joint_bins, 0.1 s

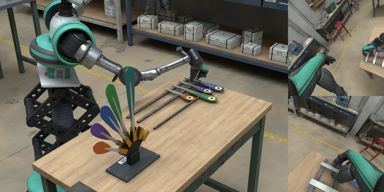R joints 57 15 -12 57 51 -78 -25, 662 -177 26, -16 25 -96, 84 54 0, 14, tips 15 32 125, 24 61 126, 6 61 126, -10 40 66, -21 39 60. L joints 119 25 -77 94 -105 97 -114, 528 17 351, 0 0 -100, -100 0 0, 96, tips 15 12 123, 21 -106 124, 4 -106 125, -13 -107 122, -28 -104 102. Torso joints 212. Base. Camera -138 -2014 1015, 24 85 -48, 95 -29 -4

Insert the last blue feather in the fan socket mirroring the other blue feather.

128 128 128 127 128 128 127 0 128 130 128 128 126 128 128 126 128 128 128 128 128 128 128 128 128 128 128 128 128 128 255 128 128 128 128 128 128 128 128 128 128 128 128 128 128 128 128 128 128 128
